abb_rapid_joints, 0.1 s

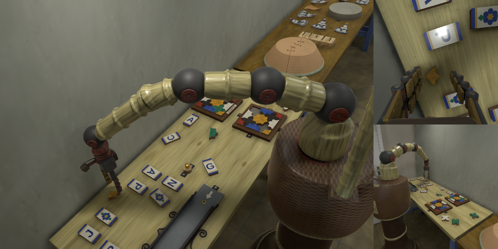R joints -13 70 6 48 0 56 139, 813 180 922, -2 -1 -100, -81 58 1, 59. Torso joints 391. Base. Camera 208 858 1963, 26 -70 -67, -96 -28 -8
MoveAbsJ [-12.9,70.2,6.4,48.5,-0.2,55.7,138.6], vmax, fine, tool0;
g_MoveTo 58.9;
Set_torso [390.9];
Set_base [0.0,0.0,0.0];

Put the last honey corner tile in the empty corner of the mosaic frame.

MoveAbsJ [-13.5,74.4,5.2,44.3,0.1,56.3,139.3], vmax, fine, tool0;
Set_base [-0.1,-0.1,0.0];
